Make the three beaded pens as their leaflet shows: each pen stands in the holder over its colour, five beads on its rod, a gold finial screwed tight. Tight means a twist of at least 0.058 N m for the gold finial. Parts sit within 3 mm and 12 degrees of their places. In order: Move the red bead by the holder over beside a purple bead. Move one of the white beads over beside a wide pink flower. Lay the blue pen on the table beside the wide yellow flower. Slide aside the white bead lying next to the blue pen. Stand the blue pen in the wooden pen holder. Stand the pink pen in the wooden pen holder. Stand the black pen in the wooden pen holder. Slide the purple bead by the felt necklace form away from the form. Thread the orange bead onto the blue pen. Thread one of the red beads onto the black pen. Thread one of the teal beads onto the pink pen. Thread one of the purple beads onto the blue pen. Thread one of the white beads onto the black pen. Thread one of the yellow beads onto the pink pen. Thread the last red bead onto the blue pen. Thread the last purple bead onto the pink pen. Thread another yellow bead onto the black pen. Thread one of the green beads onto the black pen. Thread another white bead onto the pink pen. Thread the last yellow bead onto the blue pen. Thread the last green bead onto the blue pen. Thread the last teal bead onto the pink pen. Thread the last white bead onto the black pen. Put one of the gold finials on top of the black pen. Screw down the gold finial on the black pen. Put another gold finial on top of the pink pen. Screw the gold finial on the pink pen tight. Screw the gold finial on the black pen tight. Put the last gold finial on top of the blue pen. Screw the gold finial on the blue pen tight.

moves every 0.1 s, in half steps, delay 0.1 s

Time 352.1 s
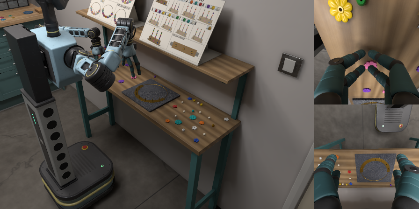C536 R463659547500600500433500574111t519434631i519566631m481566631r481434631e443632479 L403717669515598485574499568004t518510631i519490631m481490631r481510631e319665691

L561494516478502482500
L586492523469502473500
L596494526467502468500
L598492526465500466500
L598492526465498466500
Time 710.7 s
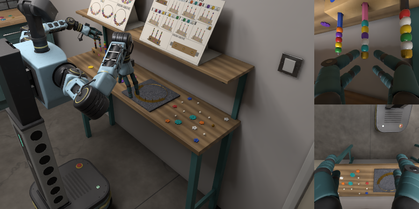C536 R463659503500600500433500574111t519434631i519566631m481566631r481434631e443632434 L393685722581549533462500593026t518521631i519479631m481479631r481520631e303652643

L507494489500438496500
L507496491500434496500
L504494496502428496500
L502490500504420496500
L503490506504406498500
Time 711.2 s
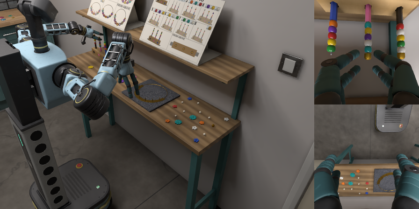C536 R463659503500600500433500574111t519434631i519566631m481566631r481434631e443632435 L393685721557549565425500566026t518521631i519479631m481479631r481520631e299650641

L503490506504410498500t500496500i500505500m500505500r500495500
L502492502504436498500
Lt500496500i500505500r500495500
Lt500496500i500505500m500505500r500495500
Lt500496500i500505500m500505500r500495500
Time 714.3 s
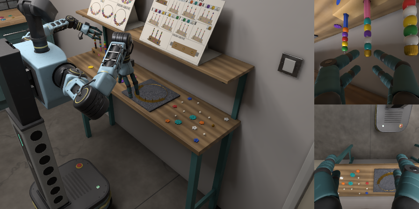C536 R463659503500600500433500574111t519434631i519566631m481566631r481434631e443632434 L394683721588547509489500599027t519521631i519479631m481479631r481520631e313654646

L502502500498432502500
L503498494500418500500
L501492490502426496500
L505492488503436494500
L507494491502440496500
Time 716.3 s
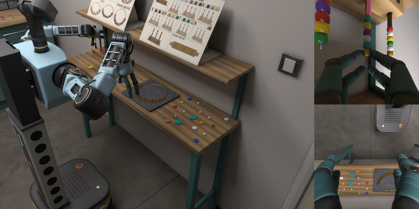C536 R463659503500600500433500574111t519434631i519566631m481566631r481434631e443632435 L394683723518547586402500521010t519512630i519486630m481493629r481507629e313652647

L494500495500548500500m500508497
L491500493498576500500
L489500493498586500500i500512496
L486500495500584498500
L490500499500576498500
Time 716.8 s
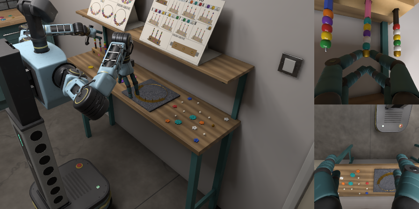C536 R463659503500600500433500574111t519434631i519566631m481566631r481434631e443632434 L394684721553549569421500561008t518511630i519487630m481494629r481506629e301650642

L492498503502568496500
L491494505502564496500
L491494505502562496500
L496494504502572498500
L502494504500586496500t500494498i500510496m500506497r500493497
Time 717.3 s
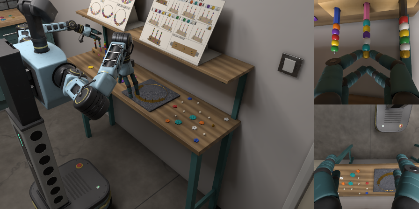C536 R463659503500600500433500574111t519434631i519566631m481566631r481434631e443632435 L393684722578549538457500590008t518511630i519487631m481494629r481506629e301651642

L504492500501576494500t500497499i500505498m500503499r500497499
L504492496501550492500t500501500i500499500m500499500r500501500
Lt500503500i500497500m500497500r500503500
Lt500505500i500496500m500495500r500504500
Lt500508500i500492500m500490501r500510501
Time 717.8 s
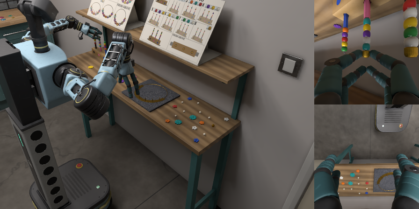C536 R463659503500600500433500574111t519434631i519566631m481566631r481434631e443632434 L394683721588547509489501599014t518514630i519484631m481491629r481508629e313654647

Li500495500m500490501r500511501
Lm500492501r500509501
Lm500495501r500506501
Lm500497501
Lt500500501
hold
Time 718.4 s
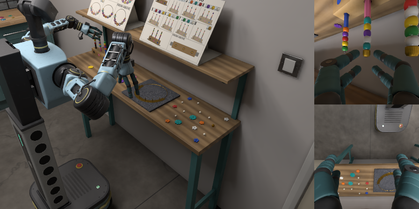C536 R463659503500600500433500574111t519434631i519566631m481566631r481434631e443632434 L394683721588547509489501599026t518521631i519479631m481480631r481520631e313654647

hold
hold
L496500498502466502500
L494502495502434502500
L493500491502420500500
L495494485502426498500
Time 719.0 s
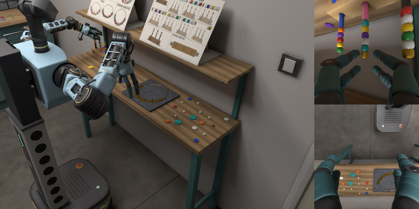C536 R463659503499600500433500574111t519434631i519566631m481566631r481434631e443632435 L393685722583549528468500595026t518520631i519479631m481480631r481520631e307652645

L501492486502436496500
L507494489502440496500
L507496493502438496500
L504494496502430496500
L504490500504420496500
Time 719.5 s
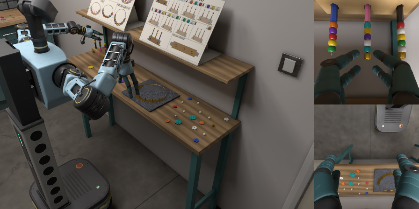C536 R463659503500600500433500574111t519434631i519566631m481566631r481434631e443632435 L393685721558549565426500567026t518520631i519479631m481480631r481520631e299649641

L504490504504408498500
L506490505504410498500t500494499i500504500m500505500r500495500
L502492502504434498500
Lt500494500i500504500m500505500
Lt500496500i500504500m500505500r500495500
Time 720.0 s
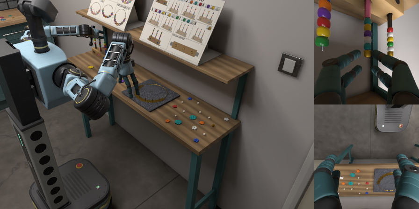C536 R464660503500600500433500574111t519434631i519566631m481566631r481434631e443632435 L394684722520547586403500523017t518515631i519482631m481484631r481516631e311652646

L496498500t500496500i500504500m500505500r500495500
Lt500496500i500504500m500505500
Lt500499500i500500501m500502500r500498500
Lt500497498i500505498m500504498r500496498
Lt500494497i500510496m500508496r500492496
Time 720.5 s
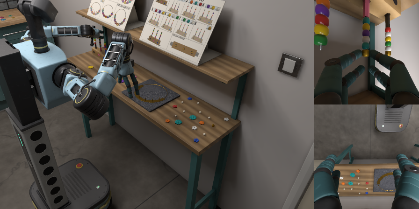C536 R463659503500600500433500574111t519434631i519566631m481566631r481434631e443632434 L393683722518547586402500521012t518512631i519484632m481489631r481512631e312652646

Lt500492497i500514494m500511495r500489495
L496498498500512500500t500493497
L494500497500546500500
L492500495498574500500
L490500497498584500500
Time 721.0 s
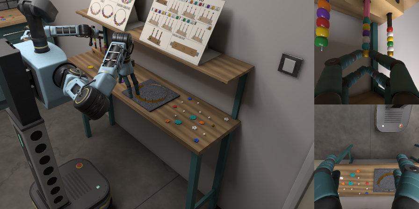C536 R464659503499600500433500574111t519434631i519566631m481566631r481434631e443632434 L393684722534548581408499539009t518510630i519486631m481494628r481506628e306651644

L492500497500582498500t500494498i500513495
L494500499500576498500
L494496503502570498500
L493494505502564496500
L493494507502560496500
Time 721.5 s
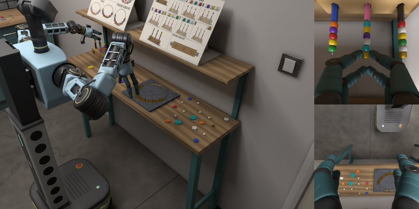C536 R463659503500600500433500574111t519434631i519566631m481566631r481434631e443632435 L393684721568549555437500578008t518511630i519486630m481494628r481506628e298650641

L497494506500568496500
L503494506500584496500
L506492503503580494500t500496499i500506498m500503499r500497499
L506492497503556492500t499500500i500500501m500499500r500501500
Lt500502500i500498500m500498500r500502500
